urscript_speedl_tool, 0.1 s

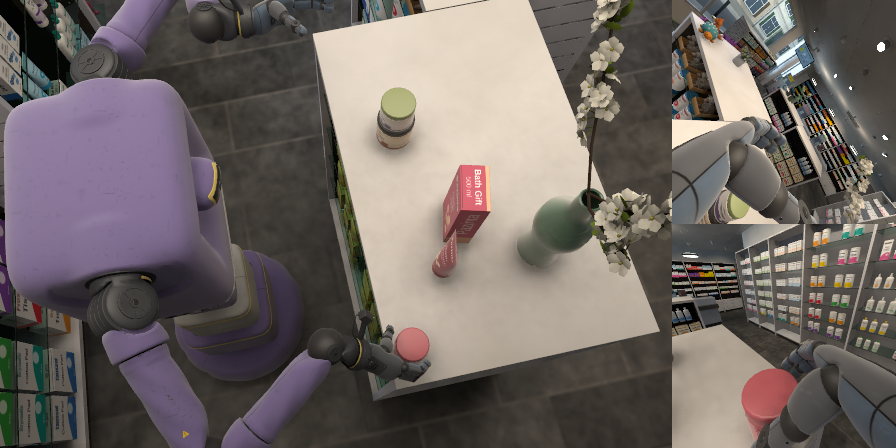R 120 1185 129, 50 75 43, 65 0 -76, 83, tips 17 -11 104, 26 92 107, 7 92 107. L -60 858 703, 89 -9 -45, -46 -29 -84, 83, tips 17 11 104, 26 -92 107, 7 -92 107. Camera 1266, -2 95 32, 100 2 0

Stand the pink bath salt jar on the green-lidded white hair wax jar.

speedl(in_tool([0.000, -0.002, 0.066, 0.00, 0.00, 0.00]), a=5) # right
rq_move(0) # right
set_thumb([0.000, 0.020, 0.005]) # right
set_index([0.000, -0.025, 0.000]) # right
set_middle([0.000, -0.025, 0.000]) # right
speedl(in_tool([0.001, 0.002, -0.005, 0.00, 0.00, 0.00]), a=5) # left
rq_move(0) # left
set_thumb([0.000, 0.000, 0.000]) # left
set_index([0.000, 0.000, 0.000]) # left
set_middle([0.000, 0.000, 0.000]) # left
